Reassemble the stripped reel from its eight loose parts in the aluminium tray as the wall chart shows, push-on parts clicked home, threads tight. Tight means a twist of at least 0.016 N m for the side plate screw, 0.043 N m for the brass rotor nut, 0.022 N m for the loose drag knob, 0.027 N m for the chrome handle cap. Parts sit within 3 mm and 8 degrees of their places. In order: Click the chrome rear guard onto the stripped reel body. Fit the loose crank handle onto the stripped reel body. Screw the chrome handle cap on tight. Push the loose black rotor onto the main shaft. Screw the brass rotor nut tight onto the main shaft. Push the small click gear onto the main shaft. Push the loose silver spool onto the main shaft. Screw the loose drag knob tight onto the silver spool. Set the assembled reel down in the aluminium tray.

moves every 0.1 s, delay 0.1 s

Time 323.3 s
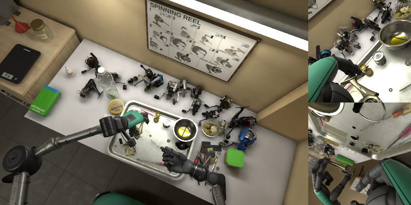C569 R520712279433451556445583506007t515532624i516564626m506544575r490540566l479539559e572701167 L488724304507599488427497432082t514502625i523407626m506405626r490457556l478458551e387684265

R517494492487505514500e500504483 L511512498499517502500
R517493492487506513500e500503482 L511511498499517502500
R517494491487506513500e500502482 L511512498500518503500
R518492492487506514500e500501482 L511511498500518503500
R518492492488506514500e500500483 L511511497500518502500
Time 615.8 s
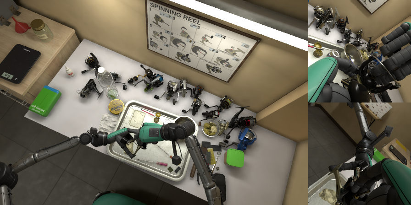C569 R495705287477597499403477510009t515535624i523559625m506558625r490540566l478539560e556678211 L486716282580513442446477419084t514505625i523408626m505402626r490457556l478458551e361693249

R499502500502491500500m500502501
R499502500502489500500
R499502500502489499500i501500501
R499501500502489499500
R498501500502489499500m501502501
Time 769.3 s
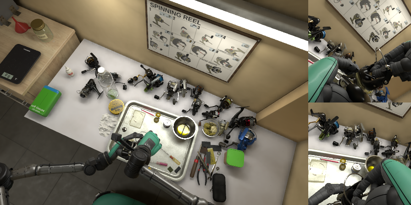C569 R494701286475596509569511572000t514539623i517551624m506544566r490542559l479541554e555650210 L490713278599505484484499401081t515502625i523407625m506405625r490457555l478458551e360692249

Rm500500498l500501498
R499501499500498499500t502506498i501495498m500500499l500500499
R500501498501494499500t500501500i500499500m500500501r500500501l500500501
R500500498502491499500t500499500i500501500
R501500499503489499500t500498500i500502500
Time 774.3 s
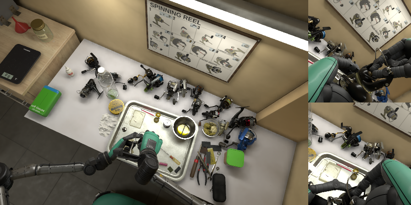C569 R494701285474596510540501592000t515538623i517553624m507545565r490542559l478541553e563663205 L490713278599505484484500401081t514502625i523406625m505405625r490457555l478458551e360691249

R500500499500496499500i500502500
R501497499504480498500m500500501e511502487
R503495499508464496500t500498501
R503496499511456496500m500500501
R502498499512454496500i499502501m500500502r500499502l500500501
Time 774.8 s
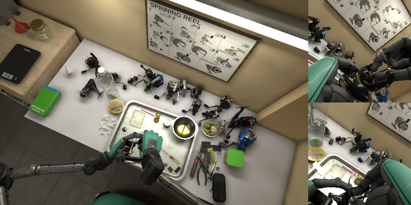C569 R495700285476597509508493599000t515536623i517556624m507545566r490542559l478541553e568666198 L490713278599505484484500401081t514502625i524406625m505405625r490457555l478458551e360691249

R501499500512454497500t500498500i499504501m500498504r500498504e509510486
R501499500512455497500t500498500i499504501m500499504r500499504l501498503
R501498501512456497500t500498501m499499504r500499505l501498503
R501499500512456496500i500502501m499499503r500499503l500499503
R500499500511454496500m500500502r500500502l500500502 Lt505456496
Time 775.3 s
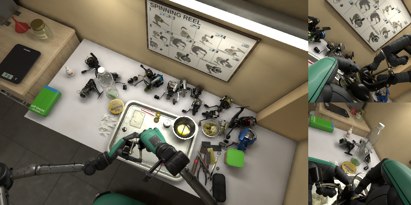C569 R495700285476597509436477574003t514533624i516560625m506543571r490540564l479540556e569672196 L490713278599505484484500401081t514502625i524406625m505405625r490457555l478458551e360691249

R500499500511453496500m500500502r500500501l500500502
R499501501509464498500
R498505501505482499500t501502500i500498500m500501502r500500501l501499502
R498505500t501503499i500497499
Rt501508498i501492498m500501499r500500499l501500499
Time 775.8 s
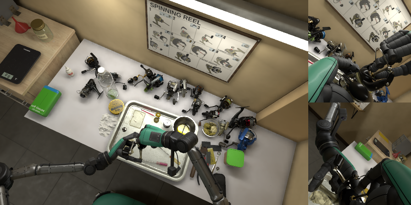C569 R495701285475596509407473525003t515534625i516560626m506543574r490540566l479539559e563678204 L490713279599505484484500401081t516502625i524406625m505405625r490457555l478458551e360691249

Rt501513496i502488496m500500497r500500497l500500497
Rt501513496i502489496l501500497
Rt500504499i500498499m500500497r500500497l500500497
Rt501505498i500498499m500500497r500500497
Rt501506498i500496499m500500497r500500497l500501498
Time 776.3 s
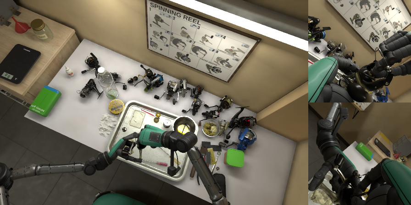C569 R495701285475596509407474525000t515539623i517554624m506544570r490540562l479539556e563678204 L490713278599505484484500401081t516502625i524406625m505405625r490457555l478458551e359691249

Rt501507498m500500497l500501498 Lt502457496
R500500499497514501500t501508498i501493498m500500497r500501498e508494491
R500501500492532503500t501510497i501492497m500500497r500501498l500501498
R500500499489544504500t502512496i502491496m500500497r500501498
R499500499489545505500r499501498l500501498
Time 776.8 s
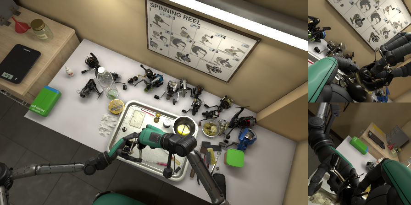C569 R495701285476597509418475551000t514539623i517553624m507544566r490541559l479541553e568674198 L490713279599505484484500401081t515502625i524406625m505405625r490457555l478458551e360691249

R498500499489545505500t503512496m500501498e510477487
R498500500489544505500t504512496i501492497r500501498l500501499
R498500500489544504500
R498500500489545504500
R499500500489546503500t507512496m500500499r499501499
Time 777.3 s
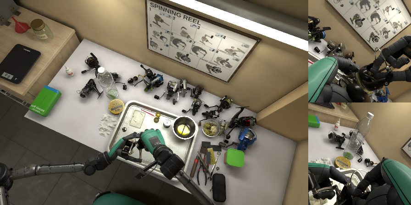C569 R495701285475596509480486597000t512540623i517552624m507545563r490542556l478542551e569665196 L489713278599505484484500401081t515502625i524406625m505405625r490457555l478458551e359691248

R499501500489547503500e482486524
R499500500490540503500t505507498i501495498
R499500500494524501500t500501500i500499500m500500501r501500500
Rt495496500i500502500m500500501r501499500
Rt496496500i500503500
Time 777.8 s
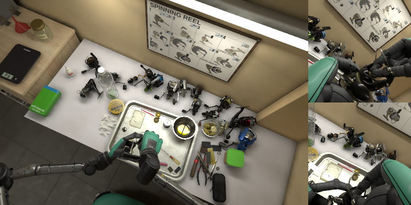C569 R494701285475596510539501592000t515541623i517552624m507545563r490543556l478542551e563661204 L490713278599505484484500401081t515502625i523406625m505405625r490457555l478458551e360691249

Rt497496500i500503500
hold
R500500500502494499500t499498500
R501497499506477498500t499498500
R503495499509462497500
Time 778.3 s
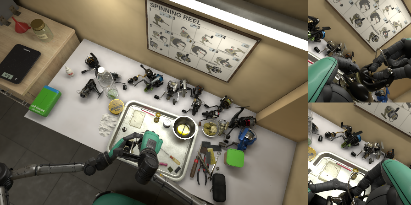C569 R494701285475596510534499594000t512537623i517555624m507545563r491542556l478542551e565662202 L490713278599505484484500401081t514502624i524406625m505405625r490457555l478458551e360691249

R503496499511454496500e518509476
R502497500512454496500t501498501i499502501m500500503r500500503l500500502e513509481
R501499500512455496500t503498501i499504501m500499506r500499504l501498505
R501499500512456497500t503498501i499504501m500499504r500499507l500499503
R501500500512456497500i499503501m500499506l500498505 Li499526500m500517499
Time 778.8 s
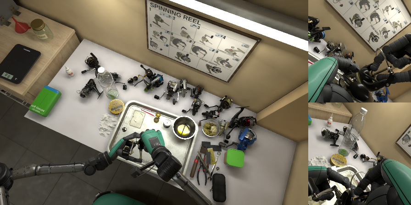C569 R495700285476597509460482590002t513534624i516558625m507544567r491541560l479541554e570668195 L490713278599505484484500401081t515502625i524406625m505405625r490457555l478458551e360691249

R501499501512455497500i499502501m500500505r499499504l500499504
R500499501512453496500t501499500m499500505l501499503
R499499500511454496500r500500502
R499499500508468498500l500500501
R500499500504485499500m500500501l500500501
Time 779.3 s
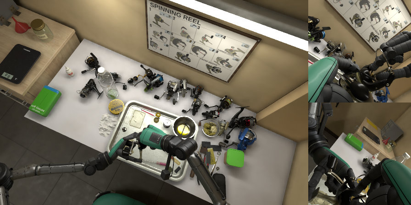C569 R495700285475596509409474531004t515533624i516561626m506544574r490540565l479539559e564676203 L490713278599505484484500401081t515502625i524406626m506405625r490457555l478458551e360691249

R500499499
hold
hold
R499503500
R499506500t500502501i500496500e501499500 Lt504456496
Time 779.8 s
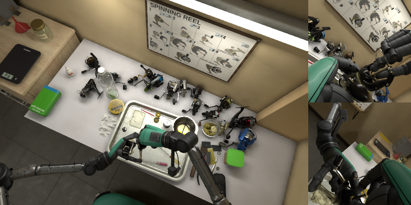C569 R495700285475596510407474525004t515533624i516561626m506544574r490540566l479539559e563677204 L490713278599505484484500401081t515502625i524406626m506405625r490457555l478458551e360691249

R499505500t500504501
Rt500502500i500498499
Rt500506498i501493498m500500499
Rt500502499i500499500m500499500
hold
